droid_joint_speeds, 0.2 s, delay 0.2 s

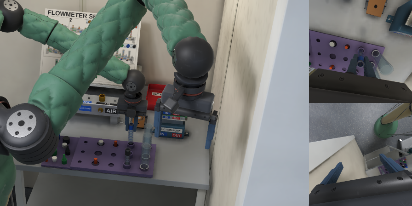R joints 121 14 52 130 49 91 26, 81 -650 564, 0 0 -100, 0 100 0, 110. L joints 98 -10 -116 79 104 -65 96, 683 -342 105, 0 0 -100, 20 -98 0, 19. Torso joints 764. Base. Camera -871 -811 1272, 82 20 -54, 28 -96 7

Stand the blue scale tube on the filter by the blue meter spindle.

[0.00, 0.00, 0.01, 0.00, 0.01, 0.00, 0.00, 0.00, 0.11, 0.36, 0.00, 0.23, -0.01, -0.02, -0.15, 0.87, 0.002, 0.000, 0.000, 0.00]
